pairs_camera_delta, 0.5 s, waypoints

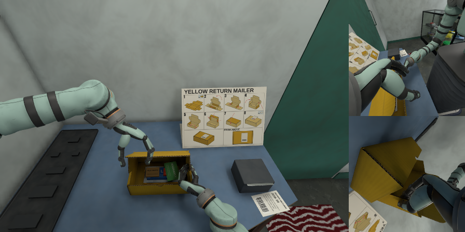R 46 194 614, 0 -65 76, -100 -6 -5, 0, tips 12 23 104, 17 33 102, 5 35 103. L -106 126 445, 1 100 4, -96 2 -28, 51, tips 13 -7 104, 17 -71 105, 4 -71 105. Base. Head 0 35. Camera 1450, 0 -78 -63

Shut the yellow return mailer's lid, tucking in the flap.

R: position x=+2 y=+0 z=+1 thumb thumb_x=+3 thumb_y=+9 thumb_z=-3 index index_x=-2 index_y=-6 index_z=-4 middle middle_x=-1 middle_y=-3 middle_z=-2 | L: position x=+46 y=-1 z=+2 rotation rx=-18.4 ry=-2.3 rz=-0.3 thumb thumb_x=+0 thumb_y=+0 thumb_z=+0 index index_x=+0 index_y=+0 index_z=+0 middle middle_x=+0 middle_y=+0 middle_z=+0 | base forward=+0 left=+0 turn_left=+0.0
